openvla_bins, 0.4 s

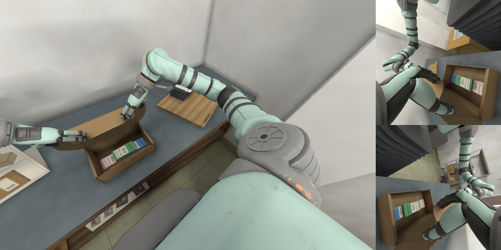R -208 -52 491, -42 46 78, -43 66 -62, 67, tips 13 2 105, 18 80 105, 4 82 105. L -378 52 396, -12 27 96, -97 19 -17, 66, tips 13 -2 105, 18 -80 105, 3 -82 105. Base. Camera 591, 7 -61 -79

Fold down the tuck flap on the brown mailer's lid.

159 101 148 144 84 124 94 129 147 125 128 113 127 128 119 127 89 144 108 160 144 159 157 128 127 129 128 132 128 128 133 128 128 128 128
